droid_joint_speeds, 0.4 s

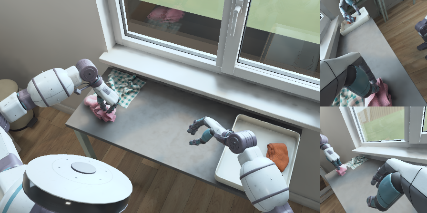R joints 75 56 -46 114 93 -51 31, 662 -100 138, -30 64 -70, 91 42 0, 36, tips 22 30 153, 30 86 155, 6 86 154. L joints 96 65 -64 102 97 -78 -49, 673 352 82, -3 23 -97, -14 96 23, 0, tips 22 -46 154, 24 -68 156, 9 -54 81. Torso joints 368. Base. Camera -31 -322 1315, 53 29 -80, 42 -91 -4

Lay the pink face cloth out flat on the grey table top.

[0.00, 0.00, 0.00, 0.00, 0.00, 0.00, 0.00, 0.70, 0.000, 0.000, 0.000, 0.000, 0.000, 0.000, 0.000, 0.000, 0.000, 0.29, -0.10, 0.06, 0.00, 0.11, -0.27, 0.19, 1.00, 0.000, 0.000, 0.000, 0.000, 0.000, 0.000, 0.000, -0.003, -0.003, 0.001, 0.000, 0.000, 0.000]
